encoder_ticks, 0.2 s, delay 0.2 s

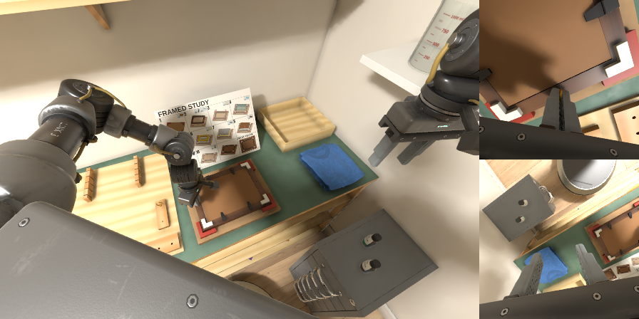R joints 132 24 -114 117 -67 32 157, 450 -170 461, 0 0 -100, -42 91 0, 50. L joints 76 42 -121 111 -55 -23 -112, 389 299 63, 0 0 -100, -100 -6 0, 3. Torso joints 840. Base. Head 20 52. Camera 121 26 769, 58 21 -79, 34 -94 0
3551,2320,752,3383,1280,2408,3833,50,2913,2527,674,3312,1424,1781,771,3,840,0,0,2048,2275,2640

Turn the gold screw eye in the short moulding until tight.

3552,2320,753,3383,1280,2409,3834,50,2933,2517,637,3315,1449,1786,580,0,840,0,0,2048,2274,2640
